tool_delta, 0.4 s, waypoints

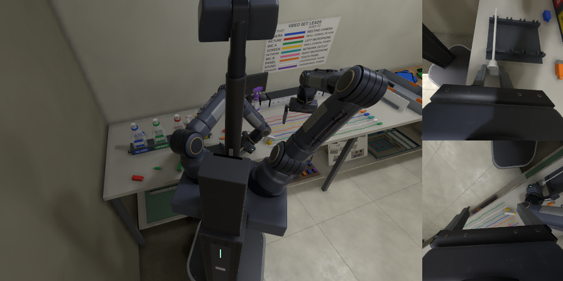R 386 652 798, 0 100 0, -97 0 24, 110. L 117 952 881, -68 71 -20, -28 0 96, 28. Base. Camera 970, -2 69 73, 100 3 0

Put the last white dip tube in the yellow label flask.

R500501499 L499500501500499500494 B500500500
